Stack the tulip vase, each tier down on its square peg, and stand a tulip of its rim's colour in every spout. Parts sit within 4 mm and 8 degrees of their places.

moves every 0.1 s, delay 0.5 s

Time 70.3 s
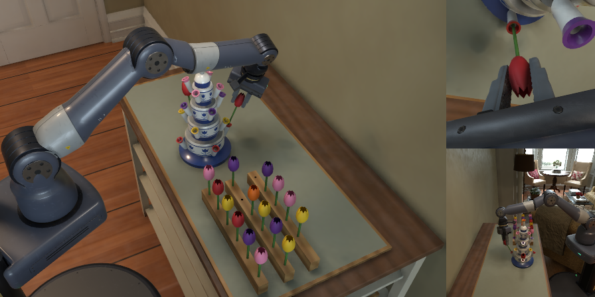C545 R517732530474594520411469532024e462652478

hold
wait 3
R502491497
R506477494500501500500
R507468487500501499504
R503469478499501498500
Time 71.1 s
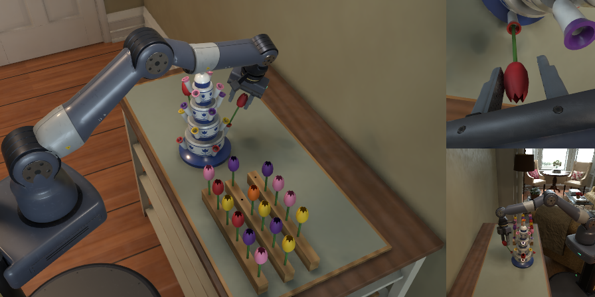C545 R517732530474594520410469532042e462652478

R499474466497502497500
R494481456497502497500
R491486450497502497500
R488491448496502496500
R487495449495502496500
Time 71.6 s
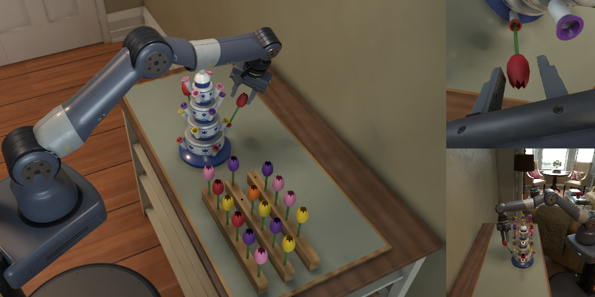C545 R519725528474595520411469532042e462650476

R486498448495503496500
R486500448495503495500
R485502448495503495500
R485504448495503496500
R486506449496502496500
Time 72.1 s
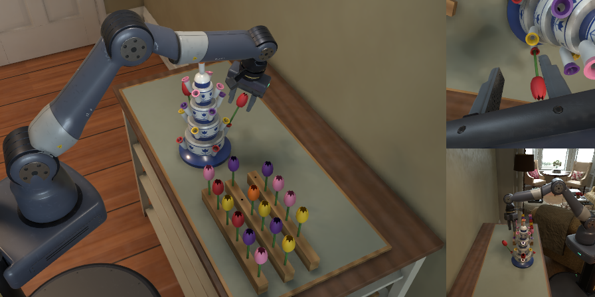C545 R516715505481597516410477537046e453632464

R486509449496502496500
R485512450496503496500
R487517453496502496500
R489523459496502497500
R492529470497501498500
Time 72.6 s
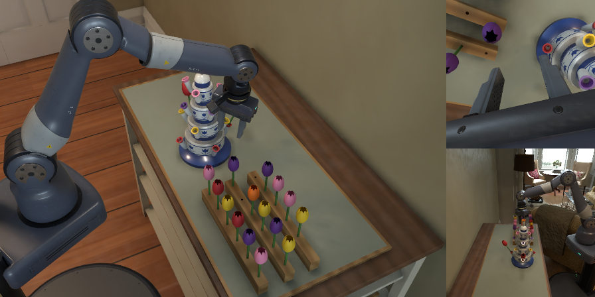C545 R509716477490599508411488544046e442620451

R496532486498501499500
R498532496
R499528499
R500518500
R500508500
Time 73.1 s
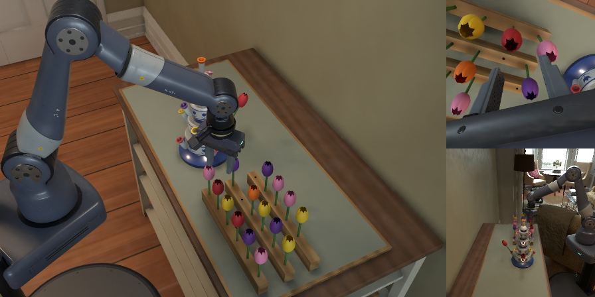C545 R502726450498600502412497548046e437616442

hold
R499499500
hold
hold
hold
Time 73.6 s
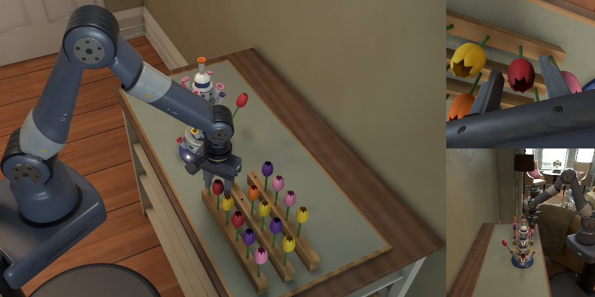C545 R501740447498600500413498549046e444620442

hold
R500500501
hold
hold
R499499500
R499499500500500499476
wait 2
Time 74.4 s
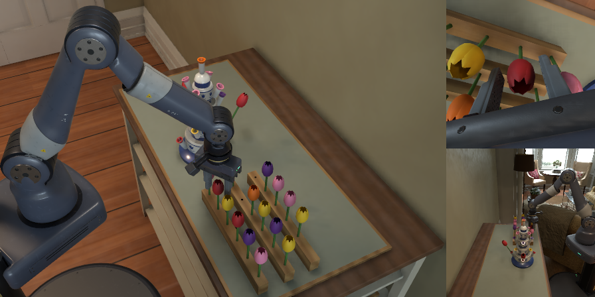C545 R501740448498600500413498549046e444620442

hold
hold
hold
R500497499
R500484499
R500469500500500501496
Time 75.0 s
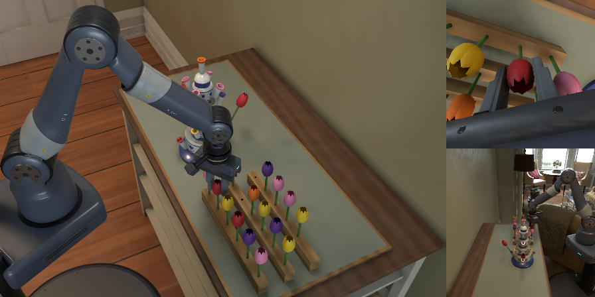C545 R501740448499600500413499549028e443620442

R499459500
R496459501500500499500
R486463504501501498500
R474469508502502497500
R464476514503503495500
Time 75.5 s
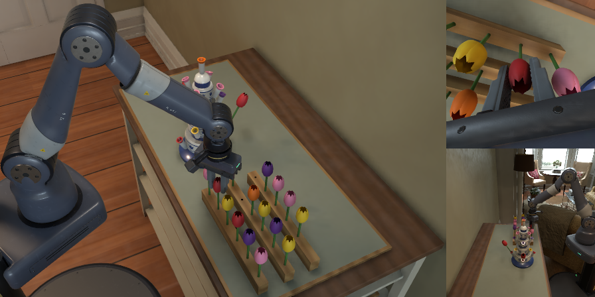C545 R502735448499600500413499549025e442619442

R459482520504504494500
R459486526504504494500
R461489530505504494500
R464492534505504493500
R466495538505504492500
